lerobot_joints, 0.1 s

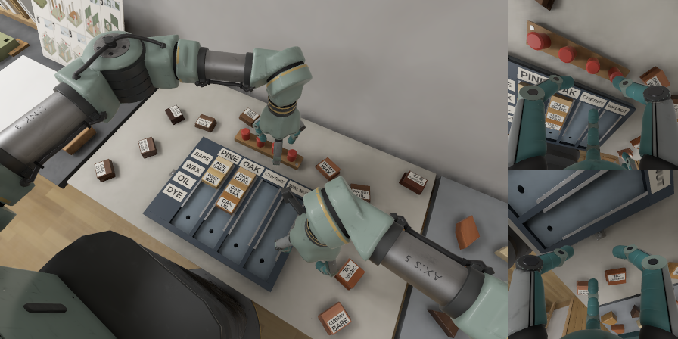R joints 98 41 -107 124 -119 92 -74, 403 -169 88, 0 1 -100, 63 -78 0, 67, tips 0 -41 147, 36 20 146, -36 21 146. L joints 90 9 -96 68 -120 102 -2, 581 24 89, 0 0 -100, 87 -49 0, 67, tips 0 41 147, 36 -20 146, -36 -21 147. Torso joints 389. Base. Camera 253 -149 655, 37 28 -88, 58 -81 -2
{"right_j1.pos": 98.3, "right_j2.pos": 40.9, "right_j3.pos": -106.6, "right_j4.pos": 124.4, "right_j5.pos": -118.6, "right_j6.pos": 91.9, "right_j7.pos": -73.7, "right_grip.pos": 47, "right_thumb_x.pos": 0.0, "right_thumb_y.pos": -41.0, "right_thumb_z.pos": 146.6, "right_index_x.pos": 35.7, "right_index_y.pos": 20.5, "right_index_z.pos": 146.4, "right_middle_x.pos": -36.4, "right_middle_y.pos": 20.9, "right_middle_z.pos": 146.5, "left_j1.pos": 90.2, "left_j2.pos": 9.1, "left_j3.pos": -95.7, "left_j4.pos": 67.9, "left_j5.pos": -120.0, "left_j6.pos": 102.3, "left_j7.pos": -2.3, "left_grip.pos": 47, "left_thumb_x.pos": 0.0, "left_thumb_y.pos": 41.2, "left_thumb_z.pos": 146.7, "left_index_x.pos": 35.8, "left_index_y.pos": -20.2, "left_index_z.pos": 146.1, "left_middle_x.pos": -36.0, "left_middle_y.pos": -20.6, "left_middle_z.pos": 146.8, "t1.pos": 389.4, "forward.pos": 0.0, "left.pos": 0.0, "turn_left.pos": 0.0}

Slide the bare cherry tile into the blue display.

{"right_j1.pos": 98.5, "right_j2.pos": 43.0, "right_j3.pos": -107.1, "right_j4.pos": 126.0, "right_j5.pos": -119.1, "right_j6.pos": 91.8, "right_j7.pos": -74.0, "right_grip.pos": 47, "right_thumb_x.pos": 0.0, "right_thumb_y.pos": -41.2, "right_thumb_z.pos": 146.6, "right_index_x.pos": 36.8, "right_index_y.pos": 20.2, "right_index_z.pos": 146.3, "right_middle_x.pos": -36.4, "right_middle_y.pos": 20.6, "right_middle_z.pos": 146.3, "left_j1.pos": 90.2, "left_j2.pos": 9.1, "left_j3.pos": -95.7, "left_j4.pos": 68.0, "left_j5.pos": -120.0, "left_j6.pos": 102.3, "left_j7.pos": -2.3, "left_grip.pos": 47, "left_thumb_x.pos": 0.0, "left_thumb_y.pos": 41.4, "left_thumb_z.pos": 146.7, "left_index_x.pos": 35.1, "left_index_y.pos": -20.9, "left_index_z.pos": 146.8, "left_middle_x.pos": -35.8, "left_middle_y.pos": -20.4, "left_middle_z.pos": 146.8, "t1.pos": 389.4, "forward.pos": 0.0, "left.pos": 0.0, "turn_left.pos": 0.0}
